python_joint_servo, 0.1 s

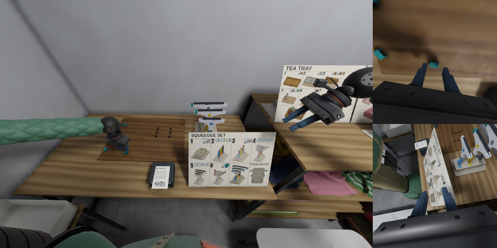R joints 112 86 -105 128 -54 72 123, 532 -348 376, -5 61 -79, 100 9 0, 36. L joints 93 77 -120 122 75 -66 42, 560 447 56, 0 -1 -100, -10 -100 1, 38. Torso joints 693. Base. Camera 141 9 698, 73 8 -68, 11 -99 0
right.servo_j([1.959, 1.505, -1.839, 2.233, -0.935, 1.256, 2.144])
right.gripper.move(0.036)
left.servo_j([1.619, 1.347, -2.093, 2.134, 1.310, -1.158, 0.739])
left.gripper.move(0.038)
torso.move(0.693)
base.move(0.000, 0.000, 0.000)

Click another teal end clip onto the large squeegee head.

left.servo_j([1.617, 1.346, -2.092, 2.132, 1.311, -1.157, 0.743])
